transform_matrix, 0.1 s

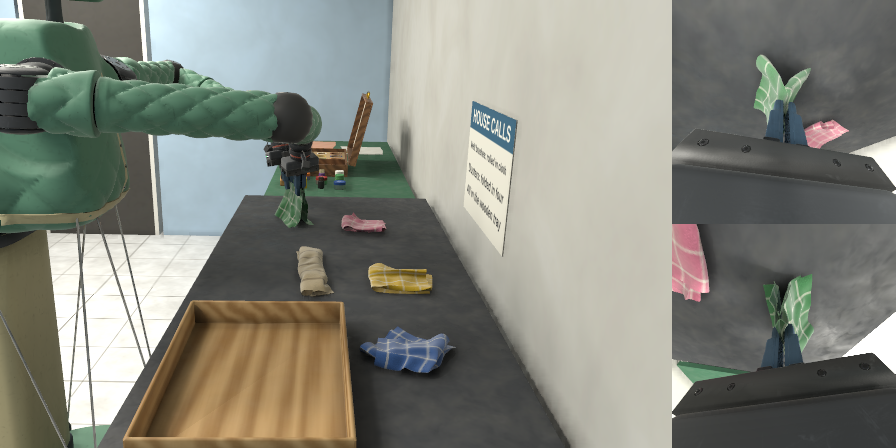R 603 432 962, -2 26 -97, -88 -46 -10, 4. L 563 508 962, 20 -17 -97, 88 46 10, 4. Base. Camera 720 -1458 1431, 0 96 -29, 100 1 2
right matrix: 0.474 -0.880 -0.024 0.603 -0.847 -0.463 0.261 0.432 -0.241 -0.103 -0.965 0.962; gripper: 0.004
left matrix: -0.430 0.881 0.197 0.563 0.870 0.463 -0.169 0.508 -0.240 0.099 -0.966 0.962; gripper: 0.004
base: 0.000 0.000 0.000

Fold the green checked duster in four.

right matrix: 0.474 -0.877 0.074 0.615 -0.849 -0.434 0.301 0.439 -0.232 -0.206 -0.951 0.978; gripper: 0.000
left matrix: -0.384 0.878 0.284 0.577 0.891 0.433 -0.134 0.517 -0.241 0.202 -0.949 0.978; gripper: 0.000
